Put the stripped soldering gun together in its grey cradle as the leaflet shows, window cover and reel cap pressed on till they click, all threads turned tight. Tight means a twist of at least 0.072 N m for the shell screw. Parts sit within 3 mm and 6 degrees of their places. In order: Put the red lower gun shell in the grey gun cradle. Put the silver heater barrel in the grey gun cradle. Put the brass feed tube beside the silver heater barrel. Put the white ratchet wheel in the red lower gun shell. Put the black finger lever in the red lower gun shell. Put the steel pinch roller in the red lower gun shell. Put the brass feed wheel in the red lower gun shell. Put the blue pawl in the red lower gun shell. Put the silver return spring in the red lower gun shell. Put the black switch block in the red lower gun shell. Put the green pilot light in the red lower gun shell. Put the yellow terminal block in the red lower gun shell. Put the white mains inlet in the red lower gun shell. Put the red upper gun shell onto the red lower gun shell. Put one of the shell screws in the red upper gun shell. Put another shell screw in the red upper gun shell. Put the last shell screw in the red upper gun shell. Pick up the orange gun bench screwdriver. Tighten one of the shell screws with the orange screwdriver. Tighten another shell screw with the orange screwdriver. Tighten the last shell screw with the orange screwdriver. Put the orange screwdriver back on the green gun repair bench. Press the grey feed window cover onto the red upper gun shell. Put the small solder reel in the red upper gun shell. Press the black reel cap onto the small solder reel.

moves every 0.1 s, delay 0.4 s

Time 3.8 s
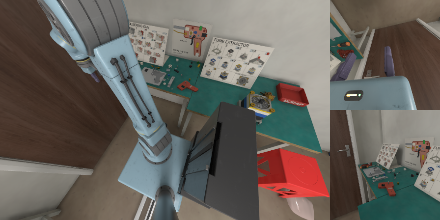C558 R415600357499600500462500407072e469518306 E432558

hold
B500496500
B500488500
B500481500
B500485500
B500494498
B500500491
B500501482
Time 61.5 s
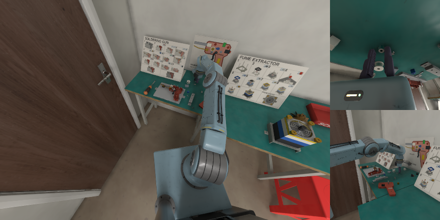C555 R572669446500600501537501407022e567602366 E491555

hold
hold
hold
hold
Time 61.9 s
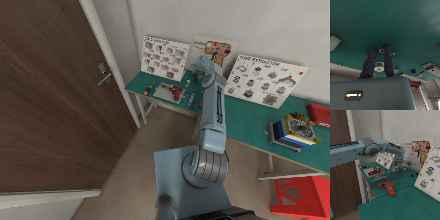C555 R572669446500600501537501407021e567603366 E491555

hold
hold
hold
R495489498500499500500
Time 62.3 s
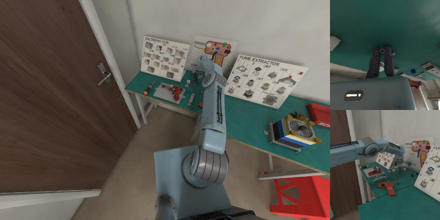C555 R572669446500600501537501407011e567603366 E491555

R488479494500498500500
R475480487500497500500e503464491
R464489481499495500500e502464489
R456493477499493500500
R451493474500493500500
R449493474500493500500
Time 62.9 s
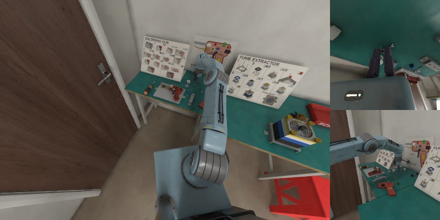C555 R566663443500600501540501408011e568593364 E491555

R449492473500493500500
R451493473500493500500
R449493473499493500500
R454495476499494500500
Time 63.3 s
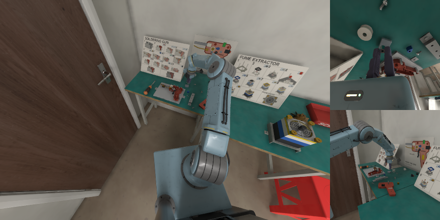C555 R545660433501600501549500413011e564578359 E491555

R460498479500494501500e486490497
R474502486500496501500e492496499
R489507494e497502502
R498507499
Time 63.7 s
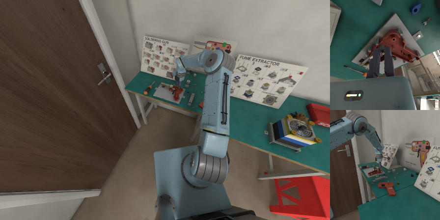C555 R524657421501600501558500418011e556568357 E491555

hold
hold
R500500500
hold
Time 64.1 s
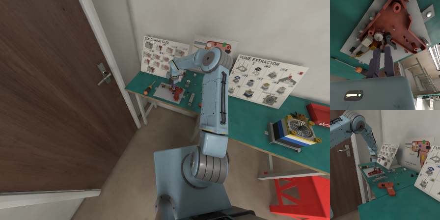C555 R517659417500600500561500421011e554568357 E491555

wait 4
R500501500
hold
R500502500499500501500
R500502500
R500502500
R500502500
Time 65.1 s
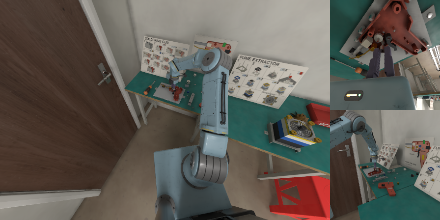C555 R518660417500600501561500420011e554568357 E491555

R500503500
R500504500
R500505500
R500505500
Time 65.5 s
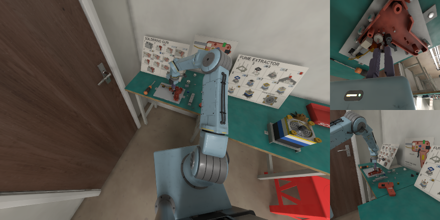C555 R518661417499600500561500420011e554569357 E491555

R500503500
hold
hold
R500500500500500500510
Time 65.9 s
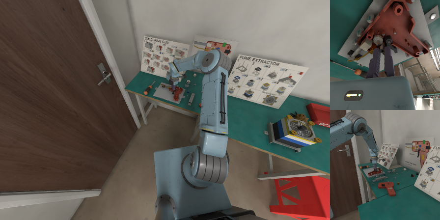C555 R518663418499600500561500421011e554570358 E491555

R500500500500500500506
hold
hold
hold
R500498499
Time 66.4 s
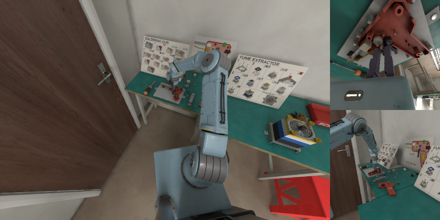C555 R518663418499600500561500421015e554570358 E491555

R501496499
R501493500
R502491500500502500500
R509489498500508500500
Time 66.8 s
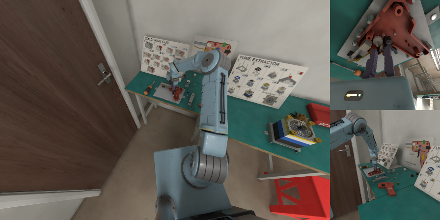C555 R518663417499600500561500421017e554570358 E491555

R519489496500515500508
R531494494500524500500
R538500492500530500500
R541503492500533500500
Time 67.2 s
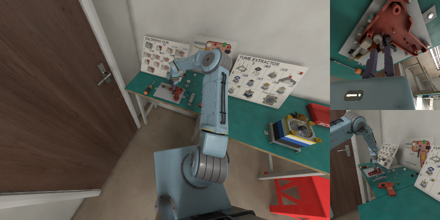C555 R518660417499600500559500419017e555567356 E491555

R541502492500534499500
R541502491499534499500
R541502492500533500500
R542503492500533500500
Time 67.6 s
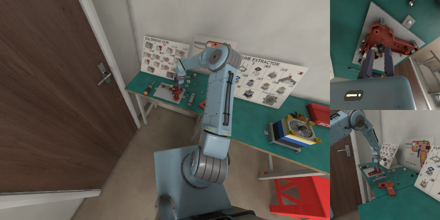C555 R532658414499600500525501403025e562562352 E491555

R541502491500533499500e516496491
R541502492500534499500e515497492
R541502492500533500500
R541503491499533500500
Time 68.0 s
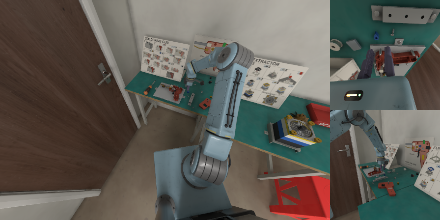C555 R550659411499600501474501403025e568559347 E491555

R541503491500533500500
R541503492500533499500
R540503492500533499500
R536504493500529500500
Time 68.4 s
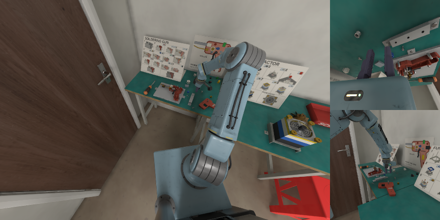C555 R568660407500600501430500429025e574557344 E491555

R530506494500524500500
R518507497500514500500
R504507499
R500505500
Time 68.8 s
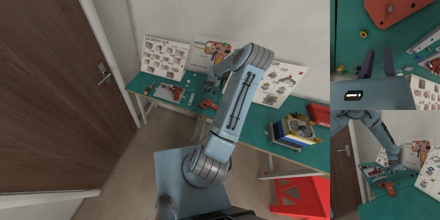C555 R586661403501600501404501471025e579558342 E491555

hold
hold
R499500500
hold
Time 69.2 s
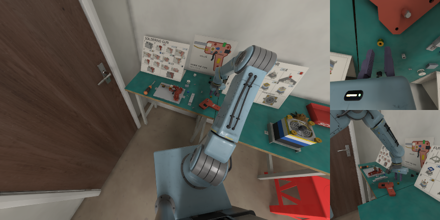C555 R592664402500600501401500488025e581559342 E491555

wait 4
R501507499
R501513499
R502513499
R502508500
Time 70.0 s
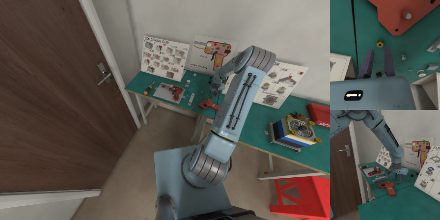C555 R592664402500600501401501488025e581559342 E491555

hold
R501501501
R500500500500501500475
hold
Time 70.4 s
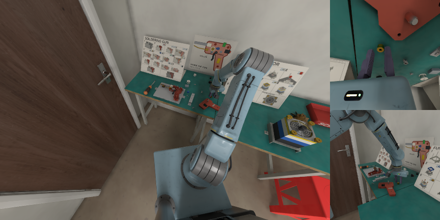C555 R593669402500600501401501488025e582562344 E491555

R500500500
hold
hold
hold
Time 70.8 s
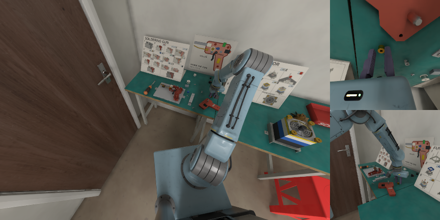C555 R593669402500600501401500488015e582562344 E491555

R493489502
R484479504
R466480509
R451490513
R442495515
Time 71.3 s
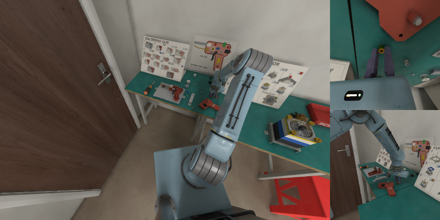C555 R593669402500600501401500488014e581561344 E491555

R442495515500499500500
R443494515
R442494515
R441494515
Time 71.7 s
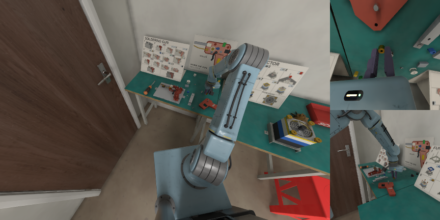C555 R576662406500600501401501488014e569557346 E491555

R442495515e468506509
R443495515e469508509
R444495514e468510509
R446497514e468512509
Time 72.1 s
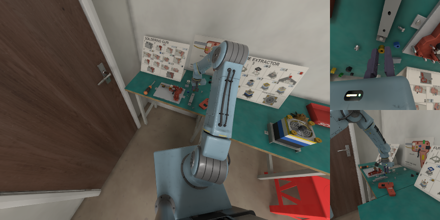C555 R551659413500600501401500488014e554558350 E491555

R456500511e473513509
R474504507500500500500e484510506
R492508502
R500507500
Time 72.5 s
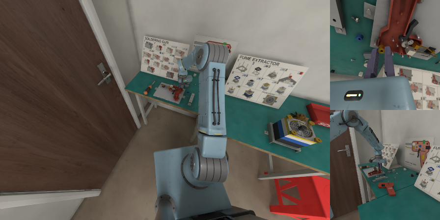C555 R526657419500600501401500487014e540562354 E491555

hold
R500500500
hold
hold
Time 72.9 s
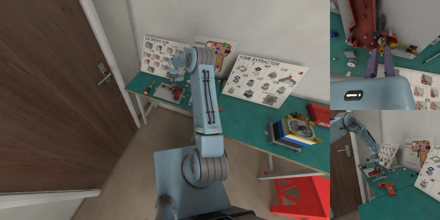C555 R516659422500600501401500488014e536565356 E491555

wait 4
R500500500499500500500
R500501500498500500500
R500503500498500499500
R500503500
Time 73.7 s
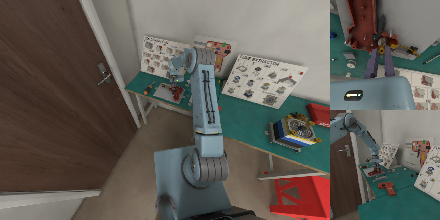C555 R516659422500600501401500487014e536565356 E491555

R500503500
R501503500
R500504500
R500504500
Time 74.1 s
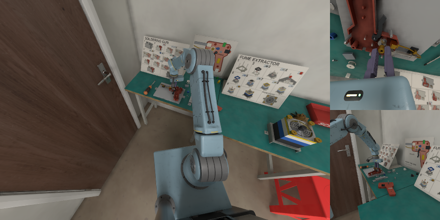C555 R516660422501600499401501488014e535567357 E491555

R500504500
hold
R500501500
hold
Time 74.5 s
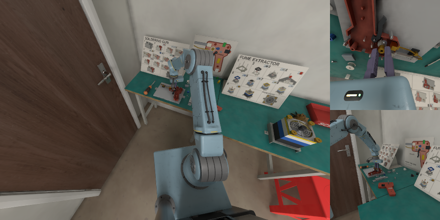C555 R516662422501600499401501488014e535568357 E491555

hold
R500500500500500500510
R500500500500500500505
hold
hold
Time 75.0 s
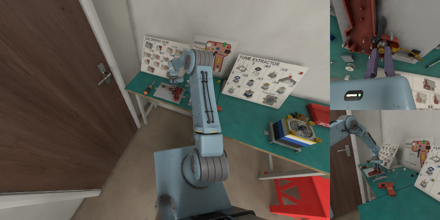C555 R516663422501600499401501488014e535568357 E491555

R500499500
R499497500
R499495500
R499492500
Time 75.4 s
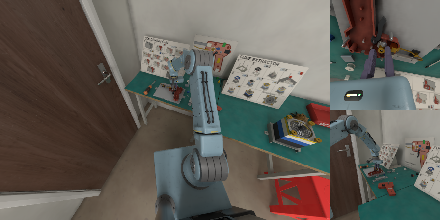C555 R516663422501600499401501488020e535568357 E491555

R503490499500495500500
R511489497500488501500
R520493495500479501500
R528498493500471501500
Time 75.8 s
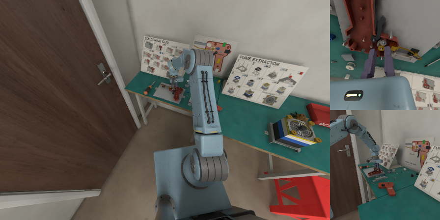C555 R516660422501600499401501488020e535567357 E491555

R532502492500466500500
R534504492501464501500
R533504492501464501500
R533503492500464500500
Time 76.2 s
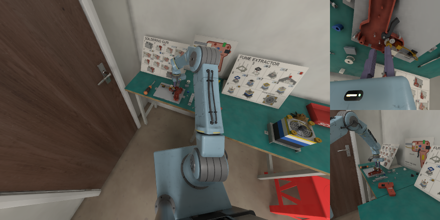C555 R524658420501600499409500459020e543563355 E491555

R532504492500465500500
R531505493501467501500
R523507495501476501500
R511509497500488500500
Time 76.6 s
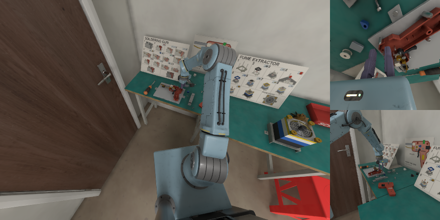C555 R538659416501600500443501418020e556562353 E491555

R502508499
R500504500
R500501500
hold
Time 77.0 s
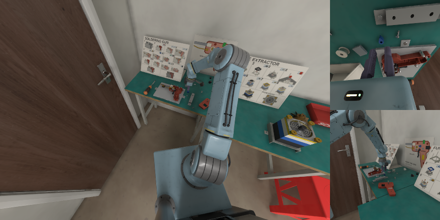C555 R548662414500600501476501403020e565563351 E491555

hold
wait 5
R500508500
R500514500
R500513501
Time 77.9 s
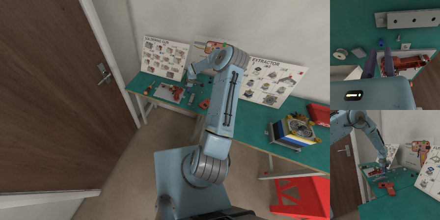C555 R548663414501600501476501403020e565563351 E491555

R501507502
R501504502
hold
hold
R500500500500500500490
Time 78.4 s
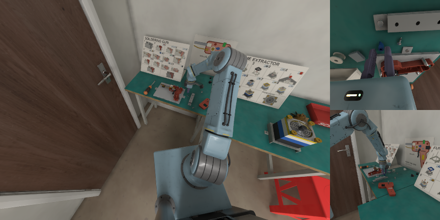C555 R548668414501600501476501403020e565566353 E491555

hold
hold
hold
hold
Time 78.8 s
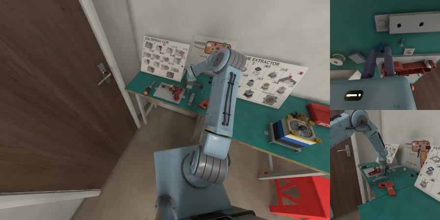C555 R548668415501600501476501403019e565567354 E491555

hold
R499485501500504500500
R498473501500509500500e499485491
R495477502500520500500
R493489503500531500500
R490495503500536500500
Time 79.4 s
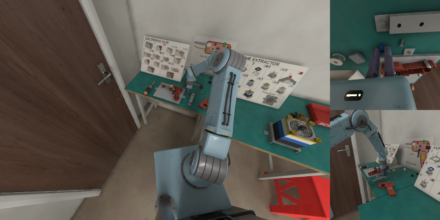C555 R548668414501600500476501403012e565565353 E491555

R490495503500536500500
R491495503500536500500
R491496503500536500500
R491497503500535499500
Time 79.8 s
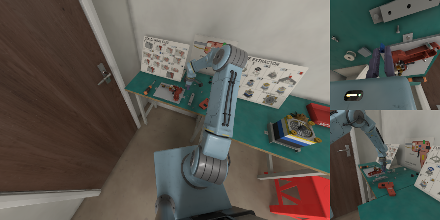C555 R546660415500600501444501417012e560561351 E491555

R491497503500536499500
R491497503500536500500
R491497503500536500500
R491497503500536500500
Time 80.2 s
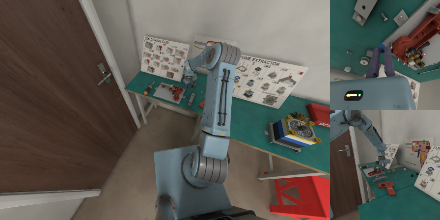C555 R542658417500600501409501459012e552560352 E491555

R491497503500536500500
R491498503500536500500
R490499503500536500500e486502501
R491498503500536500500
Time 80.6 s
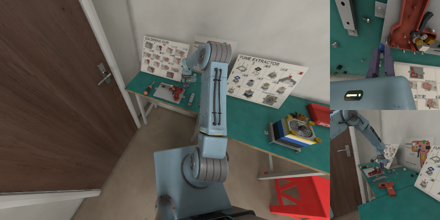C555 R538657418501600501401501512012e544559352 E491555

R492498503500536500500
R491499503500536500500
R491499503500536500500
R491499503501535500500
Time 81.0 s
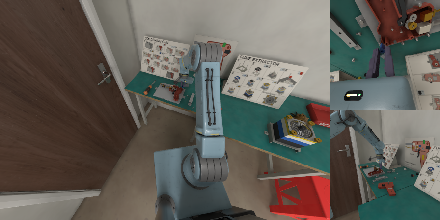C555 R534655419501600501422500562012e538559352 E491555

R491500503501533500500
R495500502500521500500
hold
R500500500
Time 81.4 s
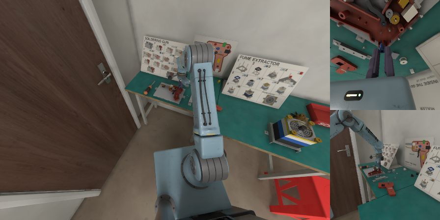C555 R530655421500600501466499594012e530560352 E491555

hold
R499500500500502500500
R497500501500515500500
R493501502500529500500
